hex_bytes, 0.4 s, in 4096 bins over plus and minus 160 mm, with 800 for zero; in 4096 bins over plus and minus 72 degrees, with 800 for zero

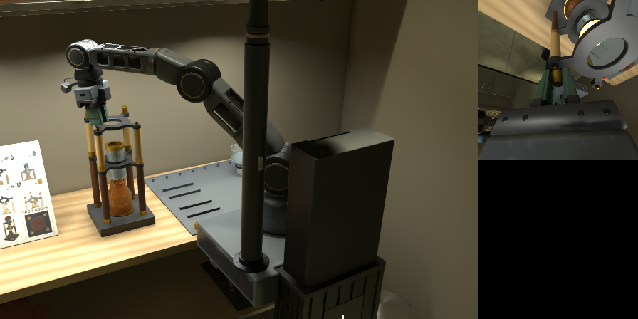R -394 506 1385, 14 99 -4, 29 0 96, 17. Base. Camera 880, 1 41 91, 100 -2 0

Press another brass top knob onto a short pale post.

8187EB87C800800800FFF800800800
